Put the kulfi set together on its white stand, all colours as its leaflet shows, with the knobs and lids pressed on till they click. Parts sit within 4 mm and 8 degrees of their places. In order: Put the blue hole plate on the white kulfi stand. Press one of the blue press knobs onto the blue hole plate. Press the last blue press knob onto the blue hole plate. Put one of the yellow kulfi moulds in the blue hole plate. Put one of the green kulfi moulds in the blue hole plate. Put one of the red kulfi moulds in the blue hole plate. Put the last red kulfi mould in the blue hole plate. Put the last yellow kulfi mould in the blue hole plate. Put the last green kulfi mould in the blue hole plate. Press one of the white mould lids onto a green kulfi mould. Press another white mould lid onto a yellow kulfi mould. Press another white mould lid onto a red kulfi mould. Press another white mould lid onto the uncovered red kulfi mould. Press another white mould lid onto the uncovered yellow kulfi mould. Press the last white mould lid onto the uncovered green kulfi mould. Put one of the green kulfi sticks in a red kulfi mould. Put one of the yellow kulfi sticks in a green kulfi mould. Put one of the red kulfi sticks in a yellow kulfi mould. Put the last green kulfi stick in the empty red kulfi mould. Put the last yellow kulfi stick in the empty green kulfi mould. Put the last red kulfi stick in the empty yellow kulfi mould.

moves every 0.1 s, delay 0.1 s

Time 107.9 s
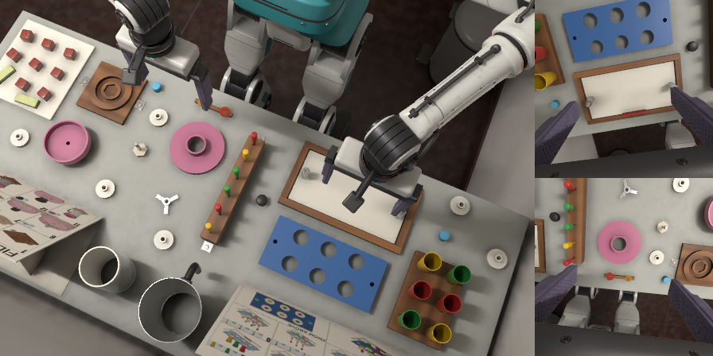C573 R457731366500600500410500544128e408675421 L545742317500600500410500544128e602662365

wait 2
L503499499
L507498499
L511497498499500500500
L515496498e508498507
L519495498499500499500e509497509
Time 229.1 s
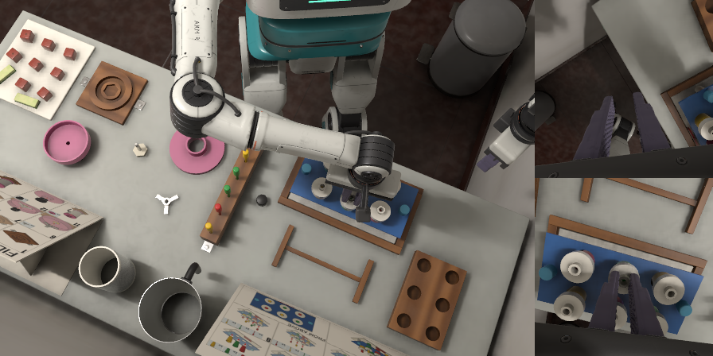C573 R545775324500600500404500529014e473698342 L614760339500600500427500431027e662700397

hold
hold
hold
R498486500
R493473500
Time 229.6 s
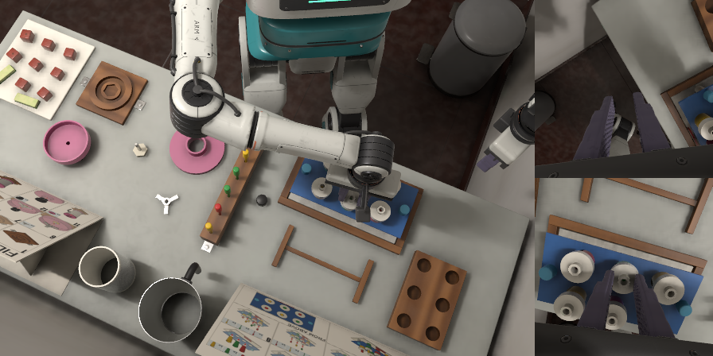C573 R545775324500600500404500529028e473698342 L614760339500600500427500431027e662700397

R478471502
R462476504
R453482504e456487507
R451487504e455490510
R450491504
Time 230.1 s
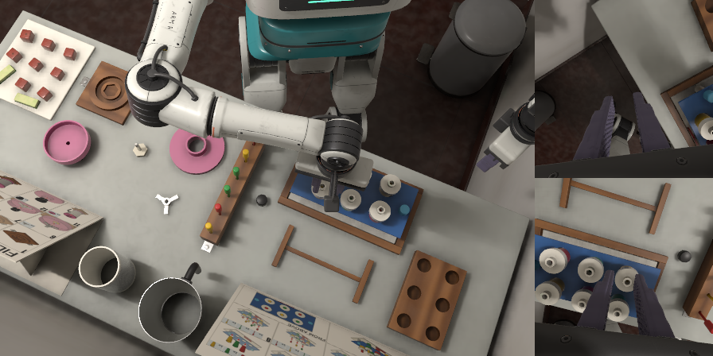C573 R528762325501600499404501529028e458691344 L614760339500600500427500431027e662700397

R449494504501500501500
R448496504
R449496505
R449497505
R449500504e462502526
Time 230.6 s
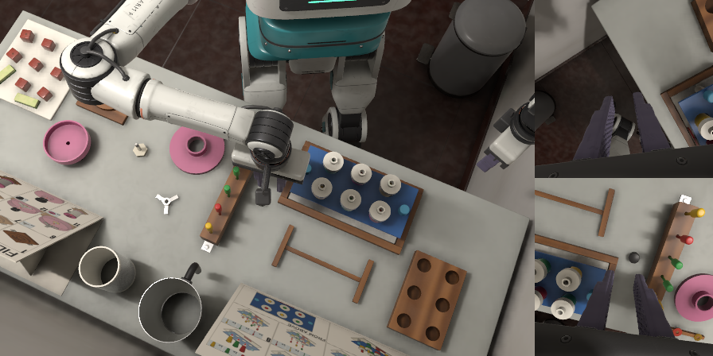C573 R500759327501600499404501528028e432690354 L614760339500600500427500431027e662700397

R451505504
R456509504
R472516503
R490519501
R499513499
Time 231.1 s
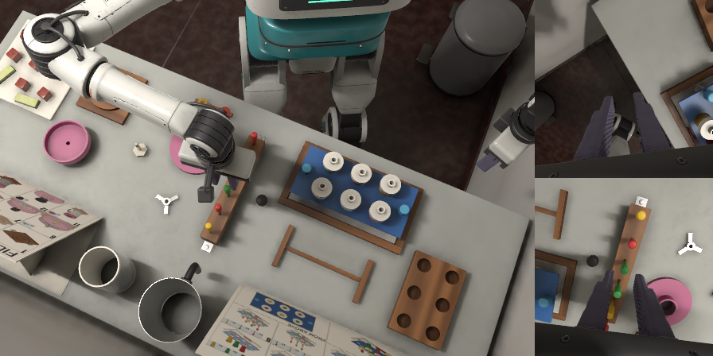C573 R479764329501600500404501529028e414694367 L614760340500600500427500431027e662700397

R500505500
hold
R500500500
R500502499
R501511499
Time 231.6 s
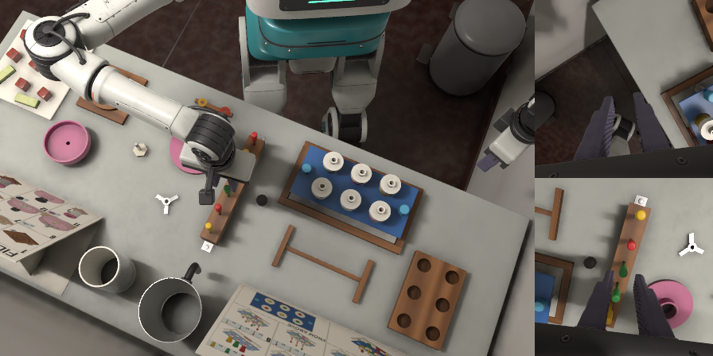C573 R479766329500600500404500529028e414695367 L614760340500600500427500431027e662700397

R501520500
R500523501
R500521500
R500516500
R500510500
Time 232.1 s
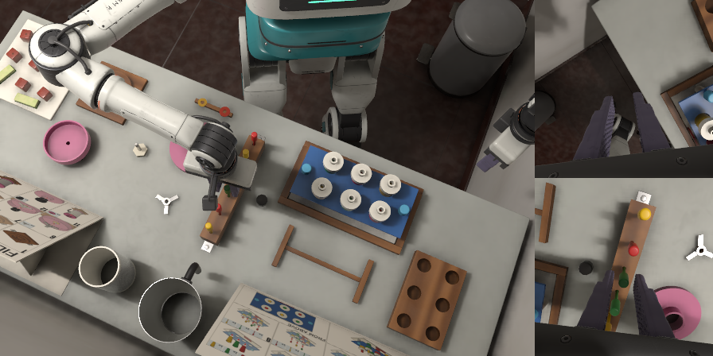C573 R479776329500600500404500528028e414699366 L614760339500600500427500431027e662700397

R500504500
R500501500
hold
R500500500500500500472
hold
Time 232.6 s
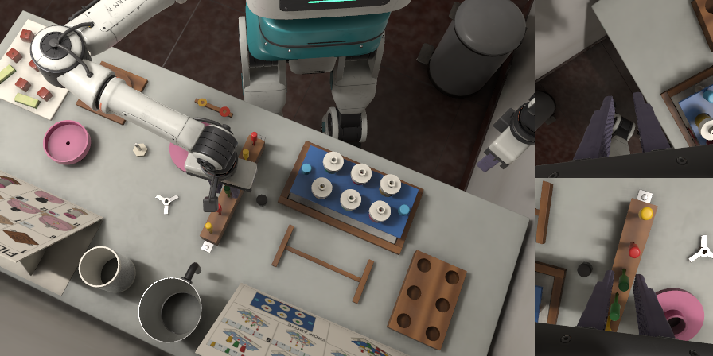C573 R479778329500600500404500529028e415700366 L614760339500600500427500431027e662700397

hold
hold
hold
hold
hold
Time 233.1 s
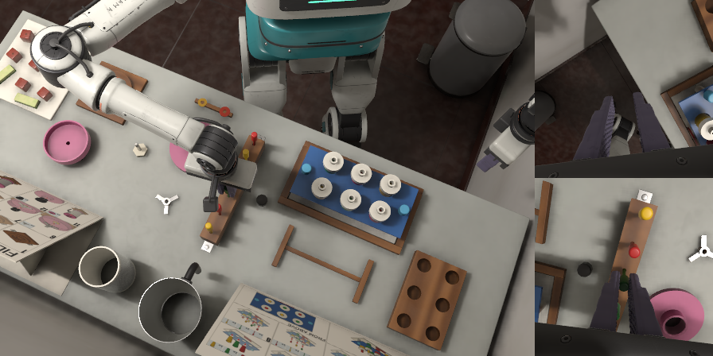C573 R479778329500600500404500529013e415700366 L614760339500600500427500431027e662700397

hold
R500484500e500490501
R501468500
R507457499
R515454498
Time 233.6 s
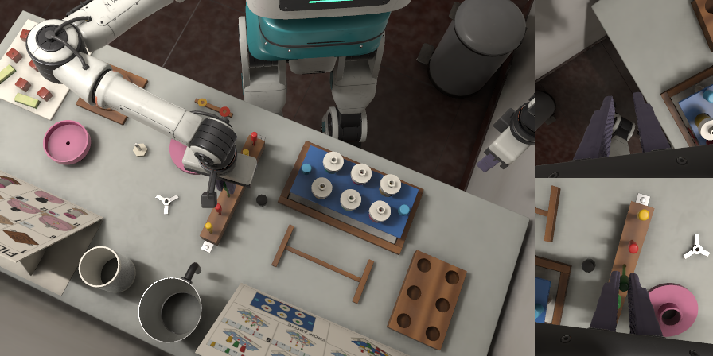C573 R479771329500600500404500529013e414697367 L614760339500600500427500431027e662700397

R528460495
R541469494
R549478493e540483474
R551485492e543484476
R552488492
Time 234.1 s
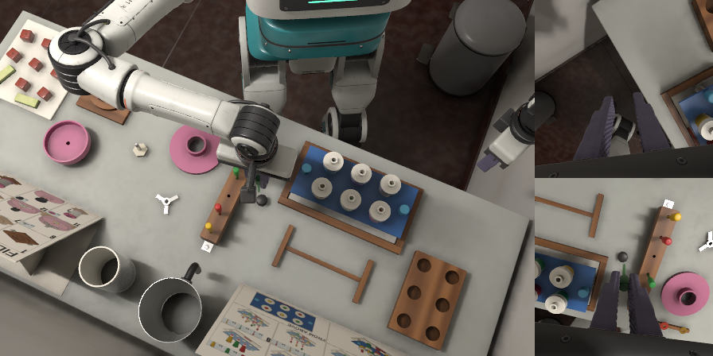C573 R497752327499600500404499528013e428687357 L614760340500600500427500431027e662700397

R552488492
R552489492
R553489492
R553489492
R552488492
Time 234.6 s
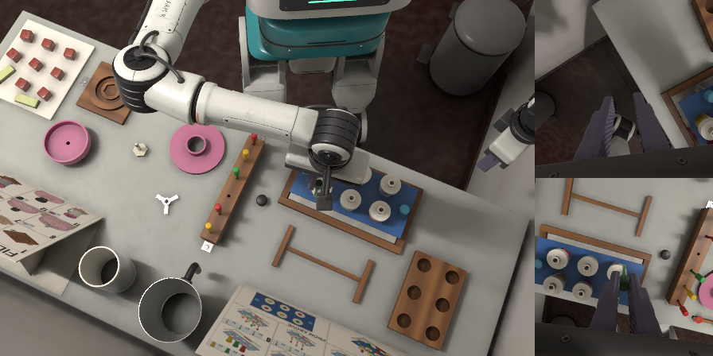C573 R528745322499600501404499529013e455682347 L614760339500600500427500431027e662700397

R552489492
R552493491
R550503491
R544514492
R526522495
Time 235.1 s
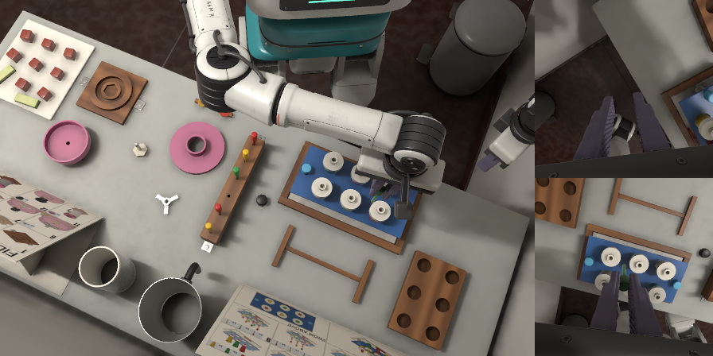C573 R554742318499600501404499529013e485682347 L614760340500600500427500431027e662700397

R509524497
R500515498
hold
hold
hold
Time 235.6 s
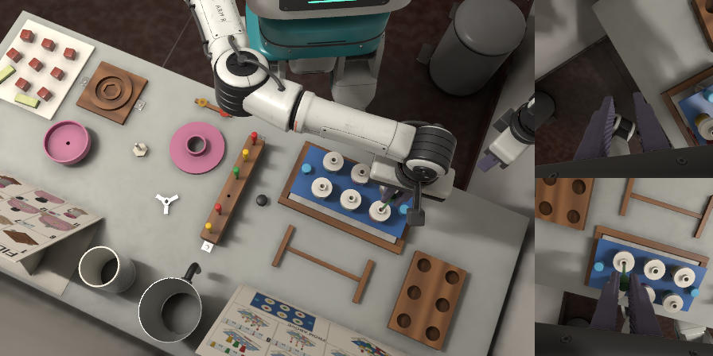C573 R560750317500600500404500529013e492687347 L614760339500600500427500431027e662700397

R500506501
R501511503
R500513502e499502499
R499514500
R500517500
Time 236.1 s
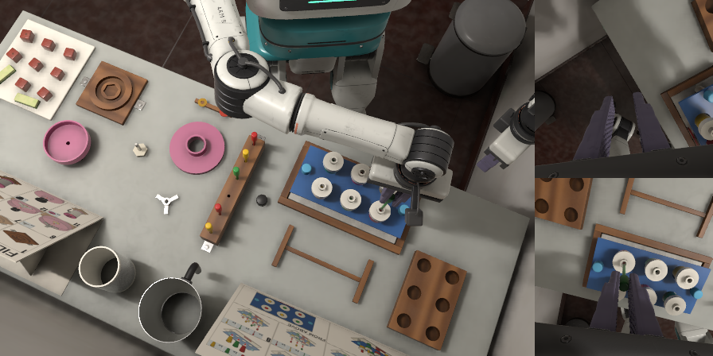C573 R561754318500600500404500528013e492688347 L614760339500600500427500431027e662700397

R500523500
R500529499
R499532499
R500526499
R500518499
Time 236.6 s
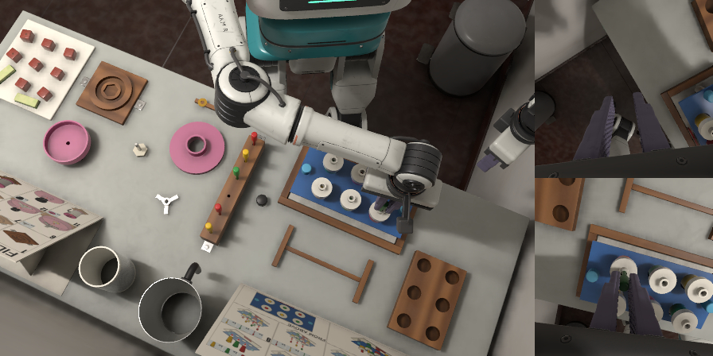C573 R560769317500600500404500529013e491694346 L614760339500600500427500431027e662700397

R500510500
R500504500500499500513
hold
hold
hold
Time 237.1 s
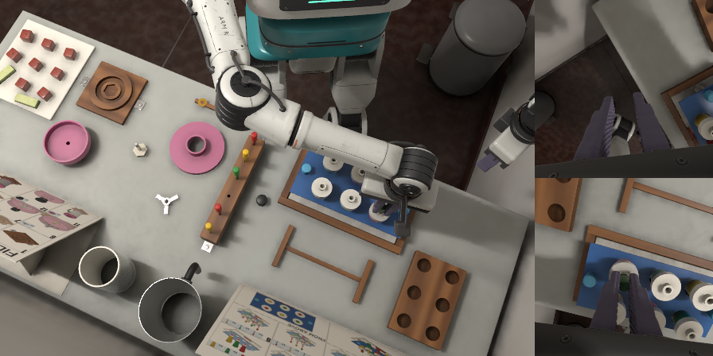C573 R560773317500600500404500528013e491697345 L614760340500600500427500431027e662700397

hold
hold
hold
hold
R500485500
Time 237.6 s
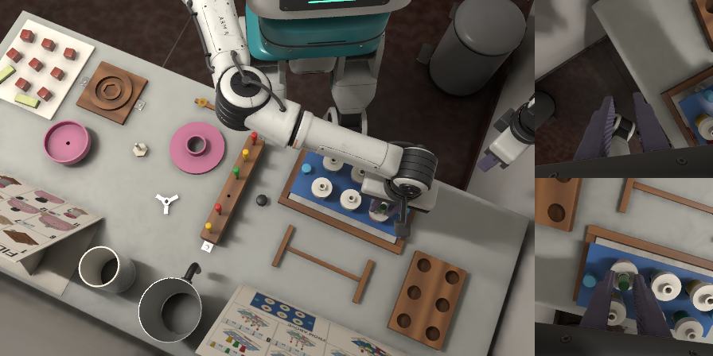C573 R560773317500600500404500528026e491697345 L614760339500600500427500431027e662700397

R497470500500500500503
R481466498
R464472496
R452480495
R448488495
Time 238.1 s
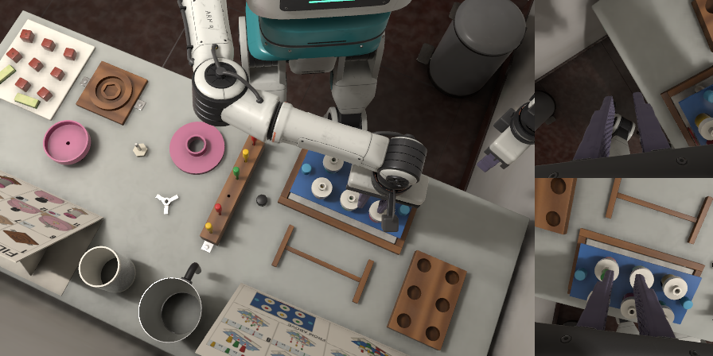C573 R553760316500600500404500528029e483690344 L614760340500600500427500431027e662700397

R447493495
R447495495
R447496495
R446497495e455498510
R446498495e457497513
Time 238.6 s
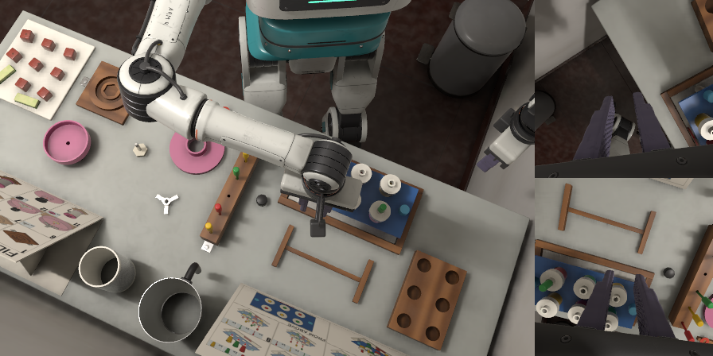C573 R521755313500600500404500528029e455688345 L614760339500600500427500431027e662700397

R447499495
R447500495
R446501495
R446503495
R447506495
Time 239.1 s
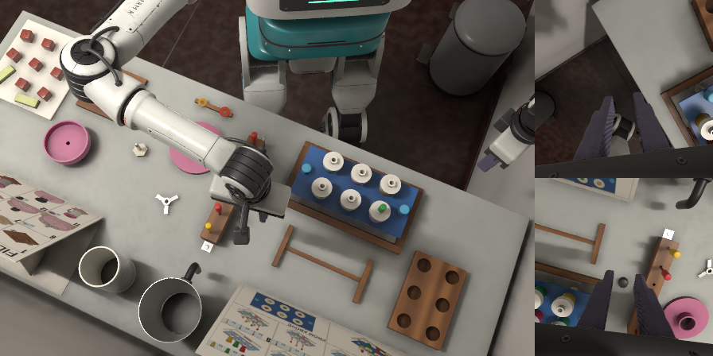C573 R494755311500600500404501528029e432689354 L614760339500600500427500431027e662700397

R450512495
R455518496e477508517
R472523497e486506511
R490523499
R499515500
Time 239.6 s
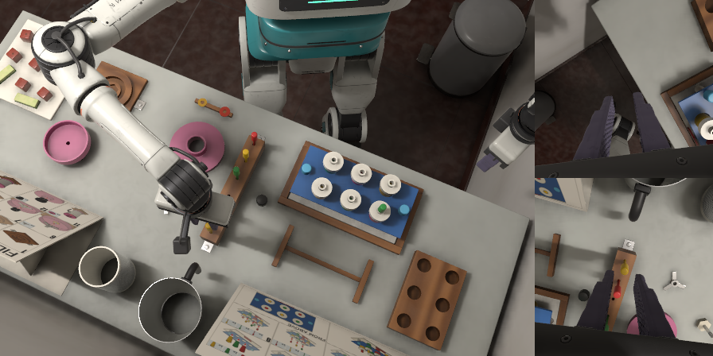C573 R470764309500600500404500528029e419693363 L614760340500600500427500431027e662700397

hold
hold
hold
R501510500
R501520500
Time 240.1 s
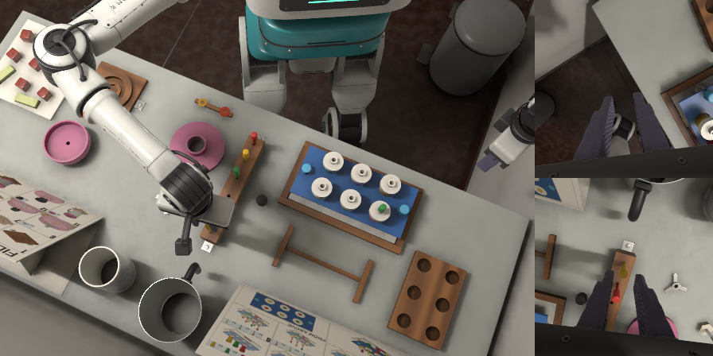C573 R470766308500600500404500528029e418694363 L614760340500600500427500431027e662700397

R500524501
R500521500
R500515500
R500509500
R500505500
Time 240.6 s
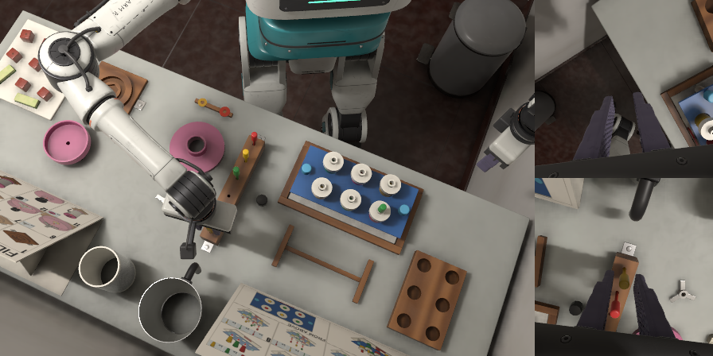C573 R470777309500600500404500528029e419699362 L614760339500600500427500431027e662700397

hold
hold
R500499500500500500471
hold
hold
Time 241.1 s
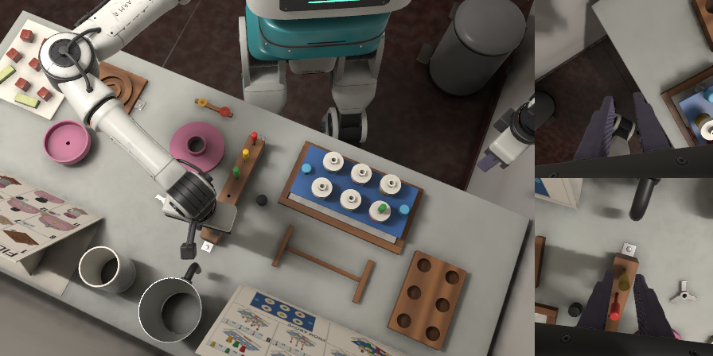C573 R470778309500600500404500528029e419699362 L614760339500600500427500431027e662700397

hold
hold
hold
hold
hold
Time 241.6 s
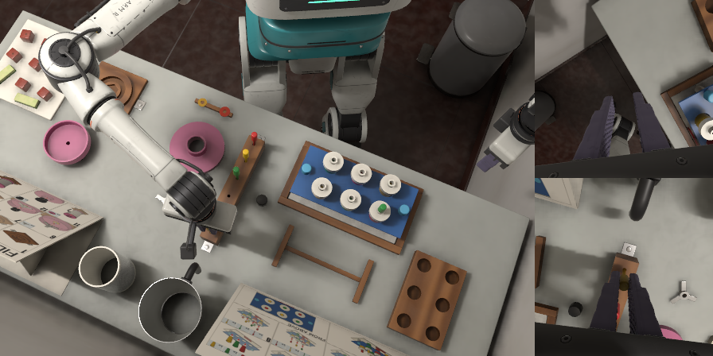C573 R470778309500600500404500528013e419699362 L614760339500600500427500431027e662700397

R500484500
R501467500
R510457502
R521456505
R534463507e517482489
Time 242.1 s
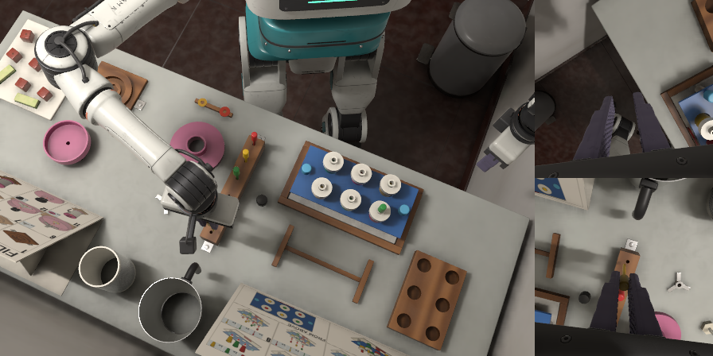C573 R473763309500600500404500528013e419695362 L614760340500600500427500431027e662700397

R544472509e524482485
R550479510e529485483
R552483510e532488483
R553486510e534489484
R553488511e536490485
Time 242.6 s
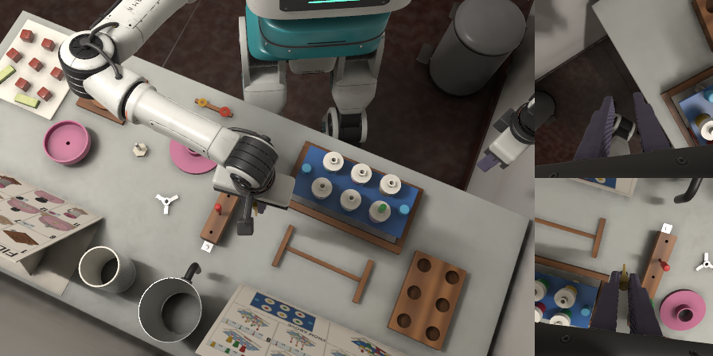C573 R495751314499600500404499528013e433686354 L614760340500600500427500431027e662700397

R554489511e537491487
R554490510e541492488
R554491510e542493491
R554493511e544495493
R553497511e545496496
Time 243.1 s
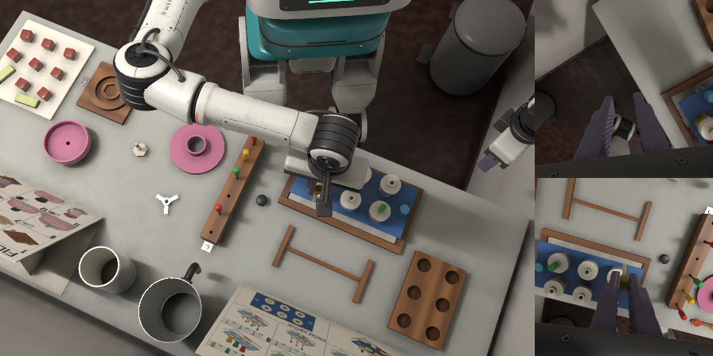C573 R528744320499600500404499528013e456681347 L614760340500600500427500431027e662700397

R550503510
R533512506
R514519502
R502514500
R500505500
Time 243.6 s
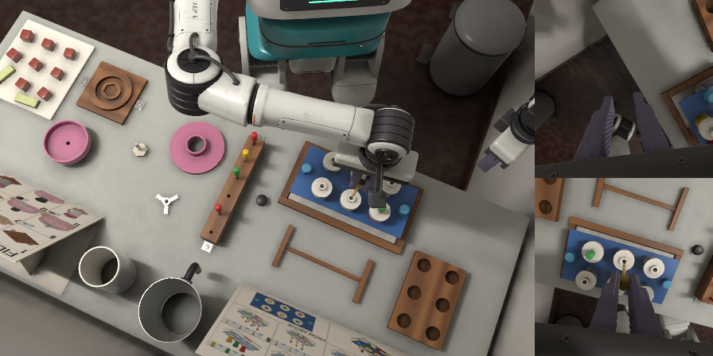C573 R545749324499600500404499528013e474682345 L614760339500600500427500431027e662700397

hold
hold
R499506501
R499511501
R500514501
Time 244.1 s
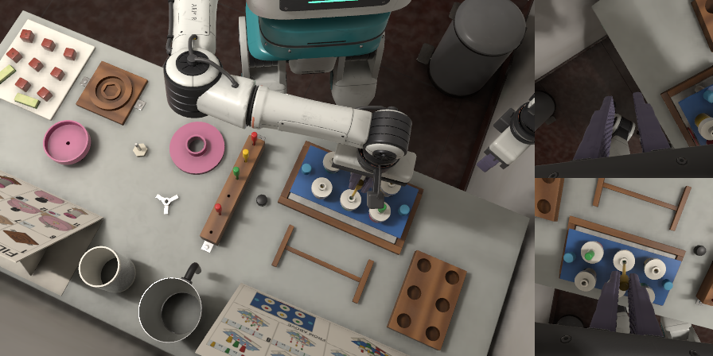C573 R545752324500600500404500528013e474683345 L614760340500600500427500431027e662700397

R500514500
R500517500
R500521499
R499528499
R499533499
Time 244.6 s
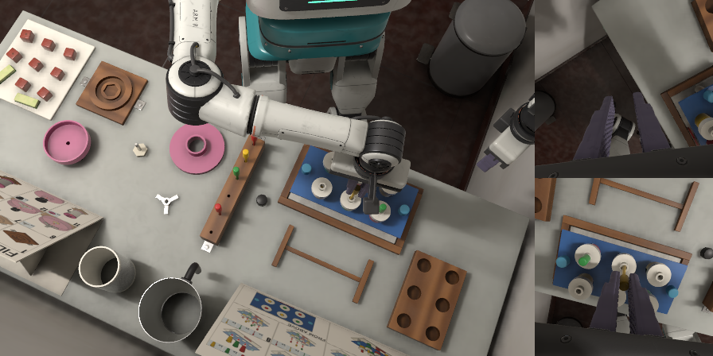C573 R545761324500600500404500528013e473688344 L614760340500600500427500431027e662700397

R500527499
R500518500
R500510500
R500505500500501499513
hold
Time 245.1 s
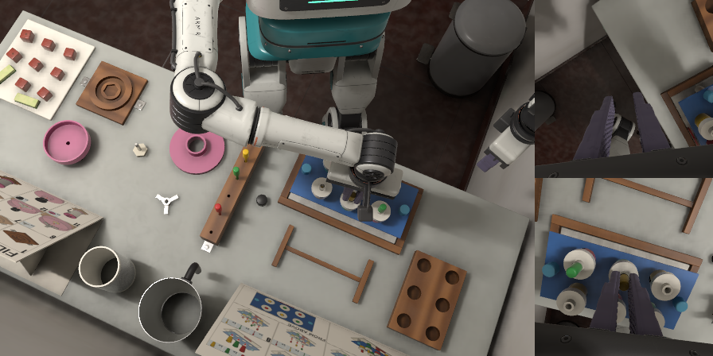C573 R545772324500600500404500528013e473694343 L614760340500600500427500431027e662700397

R500501500500500500500
hold
hold
hold
R499484500
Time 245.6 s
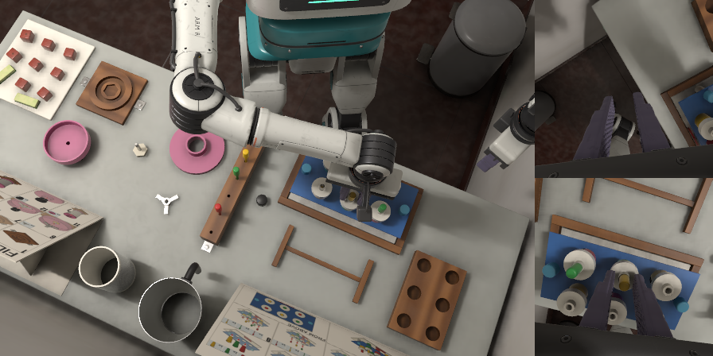C573 R545773324500600500404500528026e473694343 L614760340500600500427500431027e662700397

R496469499
R479469498500500500503
R459478497e462486504
R448486497e452489507
R446492497
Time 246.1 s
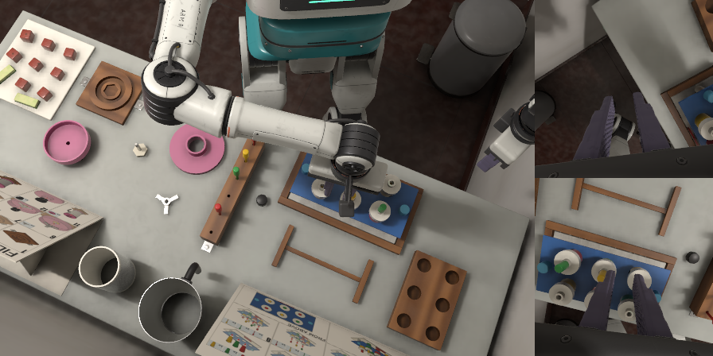C573 R533760323500600500404500528026e464688344 L614760339500600500427500431027e662700397

R446496497
R446497496
R446498496
R446499497
R445500497e460501523
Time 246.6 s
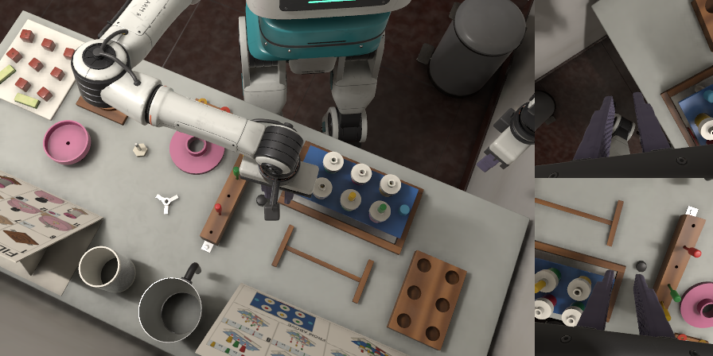C573 R503758321501600500404501528029e437688352 L614760339500600500427500431027e662700397

R446501496
R447505496
R451511497
R469518498
R488521499
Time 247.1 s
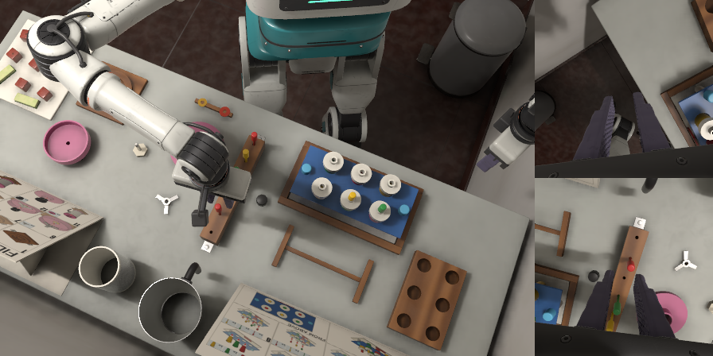C573 R476761319501600500404501528029e417691365 L614760340500600500427500431027e662700397

R498514500
hold
hold
R501511500
R501521500
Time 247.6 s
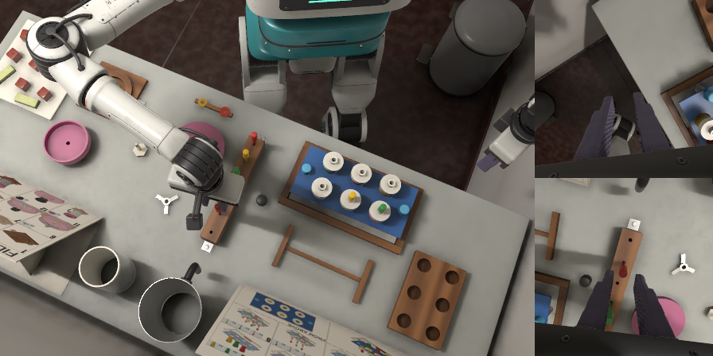C573 R474766319500600500404500528029e416694366 L614760340500600500427500431027e662700397

R501525500
R500522500
R500515500e502502498
R500509500
R500504500
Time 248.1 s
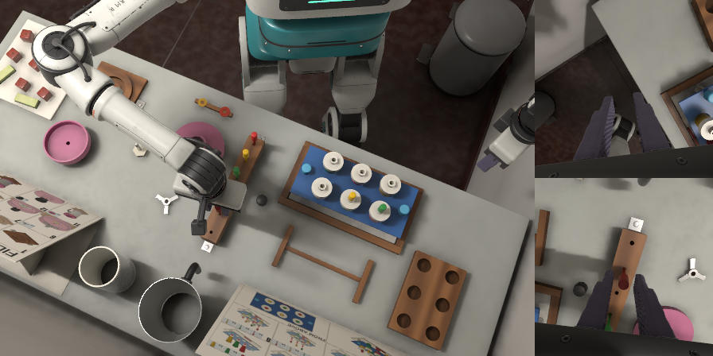C573 R474778319500600501404500528029e416697365 L614760339500600500427500431027e662700397

hold
R500500500
R500500500500500500471
hold
hold
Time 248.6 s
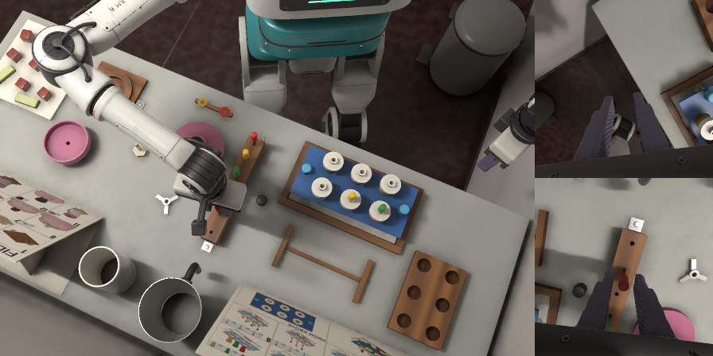C573 R474778319500600500404500528029e416698365 L614760339500600500427500431027e662700397

hold
hold
hold
hold
hold
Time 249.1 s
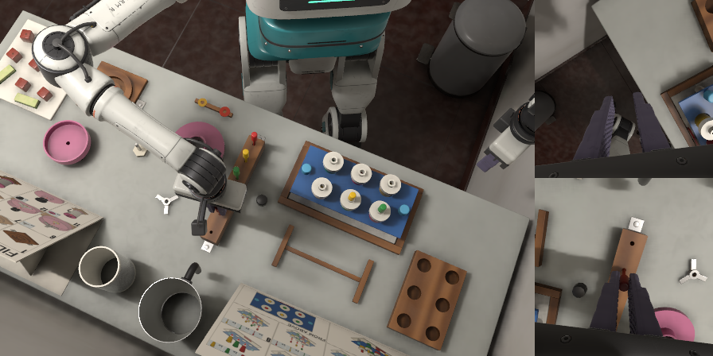C573 R474778319500600500404500528013e416698365 L614760339500600500427500431027e662700397

R500484500
R501467500
R505455501
R512451503500500500500
R524454505
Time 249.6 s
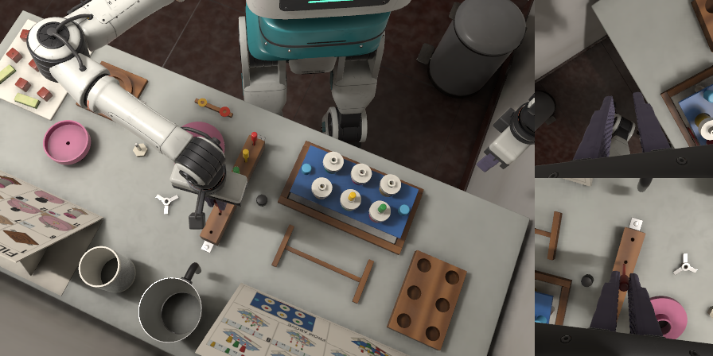C573 R476763319500600500404500528013e416693365 L614760340500600500427500431027e662700397

R534461507e521478487
R543470509e528479483
R548477510e531483482
R550483510e534486482
R552486510e537487483
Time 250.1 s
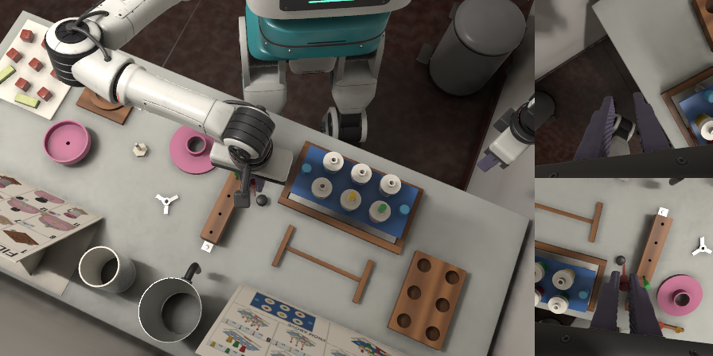C573 R497745324500600500404500528013e428683358 L614760340500600500427500431027e662700397

R553490511e540488484
R553493511
R551502510
R545512509
R528520505
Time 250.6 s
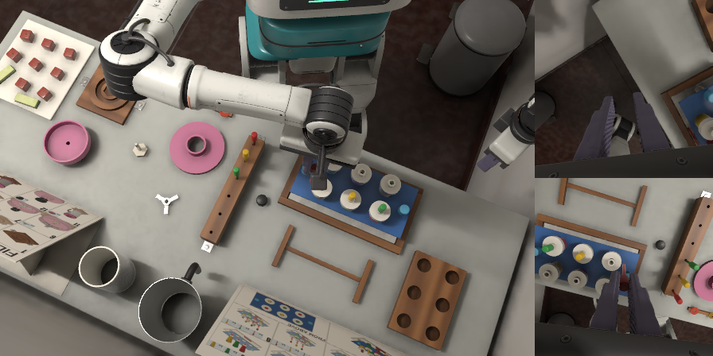C573 R525743330499600500404499528013e451677349 L614760340500600500427500431027e662700397

R510522502
R500515500
R499505500
hold
hold
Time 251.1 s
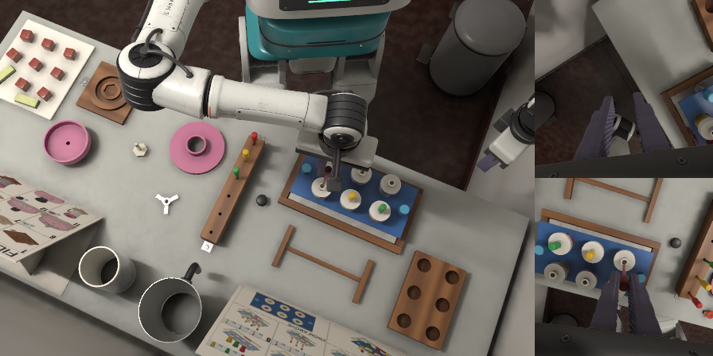C573 R530750330500600500404500528013e457681347 L614760339500600500427500431027e662700397

R499505501
R499511501
R499513500
R500514500
R500517500
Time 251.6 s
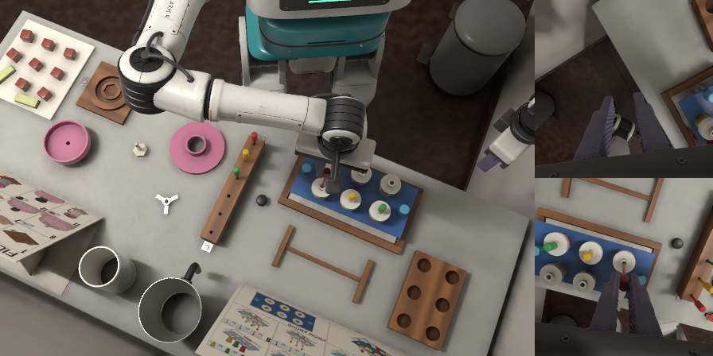C573 R530755331500600500404500528013e457683346 L614760339500600500427500431027e662700397

R500522500e501507498
R500528499e501509498
R500532499
R500527499
R500517499
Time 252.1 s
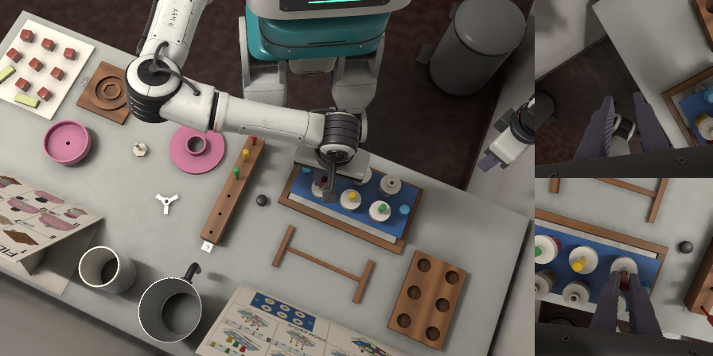C573 R530769331500600501404500528013e457688345 L614760339500600500427500431027e662700397

R500509500
R500504500500500500513
hold
hold
hold
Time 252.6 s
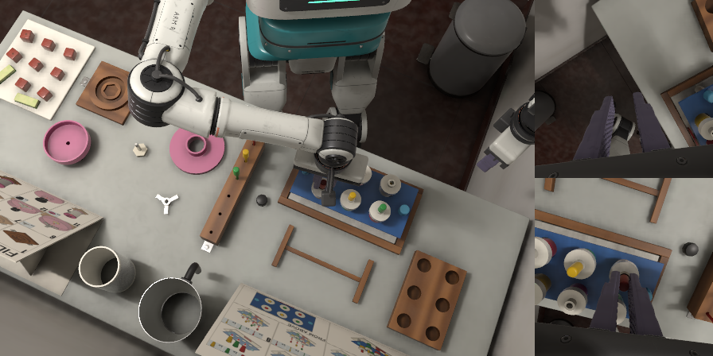C573 R530772330500600500404500528013e458691344 L614760339500600500427500431027e662700397

hold
hold
hold
hold
R499484500
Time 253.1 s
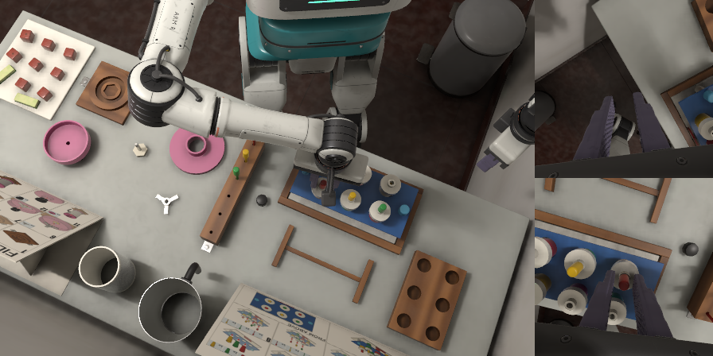C573 R530772330500600500404500528026e458691344 L614760339500600500427500431027e662700397

R496469501500500500503
R479468504
R461477508
R450485510
R447491510e449496522
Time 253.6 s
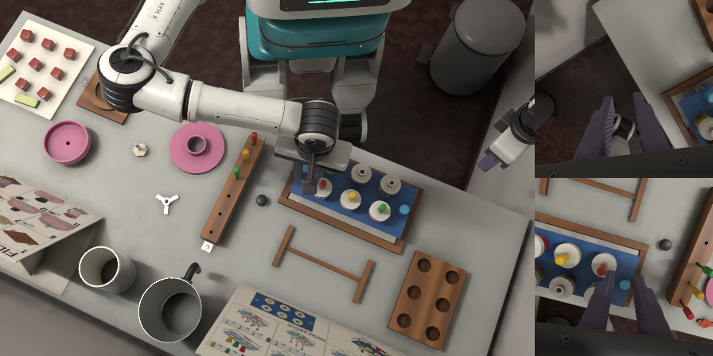C573 R518760333500600500404500528029e448685348 L614760339500600500427500431027e662700397

R446496510e452499525
R446499511500500501500e453505528
R446505511e455509531
R451511509e462511530
R469518506
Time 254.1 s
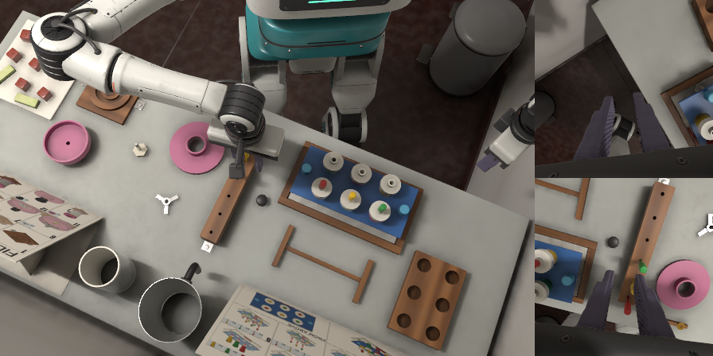C573 R489759338501600499404501528029e421686363 L614760340500600500427500431027e662700397

R487522503
R497515500
R500506500
hold
hold
